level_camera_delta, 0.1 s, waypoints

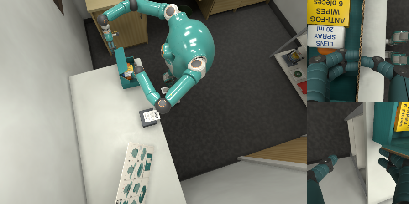R -345 1024 779, 7 96 -25, 25 -27 -93, 79, tips 0 -48 145, 12 48 147, -12 48 146. L -146 1088 562, -17 92 35, 96 8 26, 0, tips 0 11 128, 12 -4 130, -12 -4 129. Base. Camera 1145, -1 96 29, 100 1 0

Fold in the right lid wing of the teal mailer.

R539497492504499500499t500500500i500500500m500500500 L499507499500500500500t500483489i500514491m500514491 B500500500
